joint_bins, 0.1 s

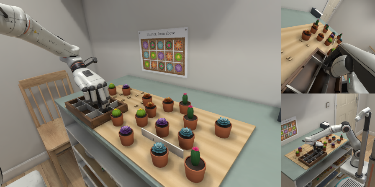R joints -43 22 95 -68 113 99, 495 224 52, 0 -8 -100, 6 -99 8, 0, tips 21 56 177, 33 77 178, 9 76 178, -14 60 80, -31 60 72. Torso joints 349. Base. Camera 201 -396 375, 61 70 -39, 72 -68 -10

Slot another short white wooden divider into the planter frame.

128 128 128 128 127 129 1 128 128 128 128 128 128 128 128 128 128 128 128 128 128 128 128 128 128 128
